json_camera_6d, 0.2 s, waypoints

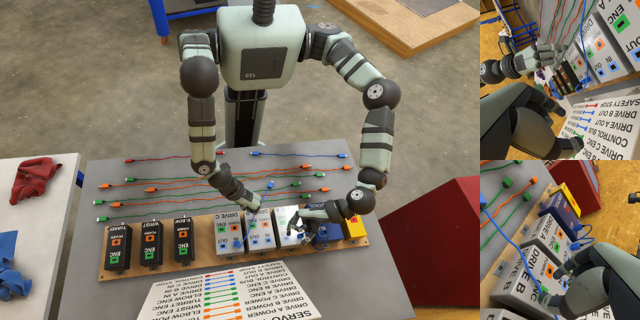R 33 167 858, -4 65 76, 99 14 -7, 13, tips 13 21 104, 13 57 104, 6 37 62, -8 34 55. L 162 221 724, -43 89 13, 81 45 -37, 21, tips 12 -16 104, 13 -62 105, 6 -37 62, -8 -34 55. Base. Camera 1778, 4 -49 -87
{"right": {"position": [0.033, 0.167, 0.858], "rotation": [0.149, -0.745, 0.650, 0.988, 0.137, -0.070], "gripper": 0.013, "thumb": [0.013, 0.021, 0.104], "index": [0.013, 0.057, 0.104], "middle": [0.006, 0.037, 0.062], "ring": [-0.008, 0.034, 0.055]}, "left": {"position": [0.162, 0.221, 0.724], "rotation": [0.394, 0.055, 0.918, 0.812, 0.447, -0.375], "gripper": 0.021, "thumb": [0.012, -0.016, 0.104], "index": [0.013, -0.062, 0.105], "middle": [0.006, -0.037, 0.062], "ring": [-0.008, -0.034, 0.055]}, "base": [0.000, 0.000, 0.000]}

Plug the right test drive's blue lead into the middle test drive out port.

{"right": {"position": [0.056, 0.143, 0.882], "rotation": [0.281, -0.864, 0.418, 0.960, 0.249, -0.131], "gripper": 0.005, "thumb": [0.014, 0.032, 0.101], "index": [0.014, 0.047, 0.102], "middle": [0.006, 0.037, 0.061], "ring": [-0.008, 0.034, 0.055]}, "left": {"position": [0.165, 0.221, 0.720], "rotation": [0.399, 0.056, 0.915, 0.811, 0.444, -0.380], "gripper": 0.020, "thumb": [0.013, -0.016, 0.104], "index": [0.013, -0.062, 0.105], "middle": [0.006, -0.037, 0.062], "ring": [-0.008, -0.034, 0.055]}, "base": [0.000, 0.000, 0.000]}
